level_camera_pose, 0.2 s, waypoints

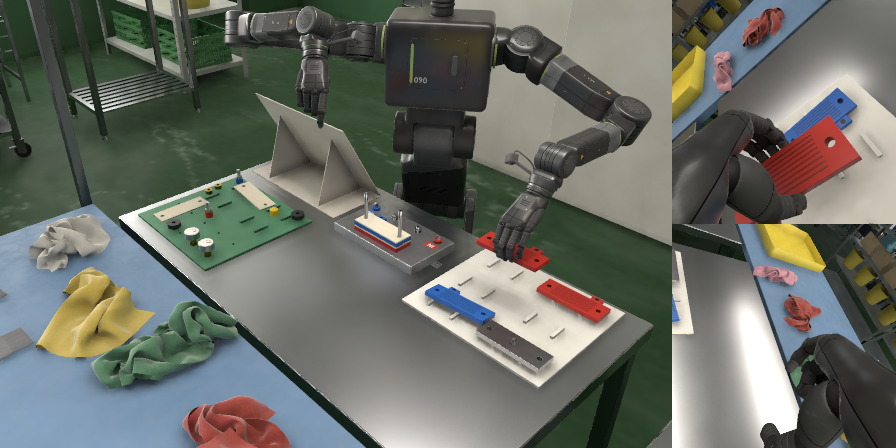R -45 581 1427, 1 100 0, -6 0 -100, 42, tips 15 8 118, 15 85 119, 6 43 74, -10 40 66, -22 39 59. L 385 822 1218, 0 100 0, 76 0 65, 50, tips 15 -15 124, 21 -79 125, 4 -79 125, -12 -79 122, -28 -75 109. Base. Camera 968, -1 52 85, 100 2 0
R489645607501600500494500400042t500500500i500500500m500500500r500500500l500500500 L596705555500600500576500565050t500500500i500500500m500500500r500500500l500500500 B500500500

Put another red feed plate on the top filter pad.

Ri500499500 L587702565500600501577499564035t502456485i499525494m500514497r500506500
